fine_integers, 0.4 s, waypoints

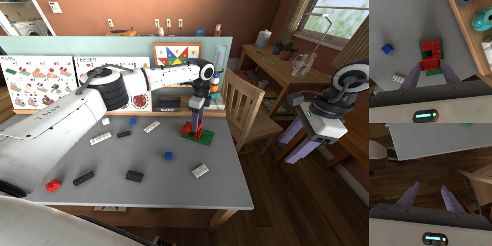R 498 -240 146, 0 0 -100, 100 -2 0, 73. L 587 96 88, -1 0 -100, 99 -14 -1, 62. Base. Head 17 44. Camera 149 24 514, 69 22 -69, 30 -95 0
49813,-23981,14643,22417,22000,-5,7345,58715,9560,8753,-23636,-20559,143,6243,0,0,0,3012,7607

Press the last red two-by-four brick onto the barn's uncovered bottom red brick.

49806,-23958,14672,22424,22005,6,7345,59671,8845,7545,-23452,-20944,76,5291,-1,1,-1,2997,7607
